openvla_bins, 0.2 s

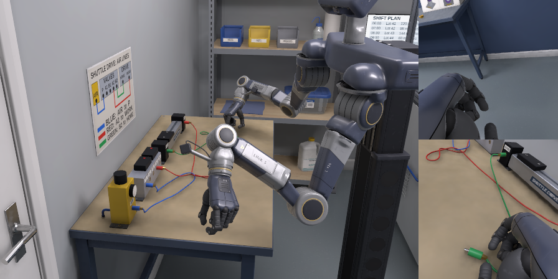R 130 -44 1918, 20 98 6, -84 20 -50, 10, tips 17 30 107, 18 65 107, 6 43 74, -10 40 66, -21 39 59. L -10 224 1005, -33 91 24, -35 -36 87, 10, tips 17 -30 106, 18 -65 108, 7 -44 74, -10 -40 66, -21 -39 59. Base. Camera 725, 0 -92 -38

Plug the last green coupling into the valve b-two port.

125 144 124 129 126 128 25 128 128 128 128 128 128 128 128 128 128 128 128 128 128 128 128 128 128 128 128 128 25 128 128 128 128 128 128 128 128 128 128 128 128 128 128 128 128 128 128
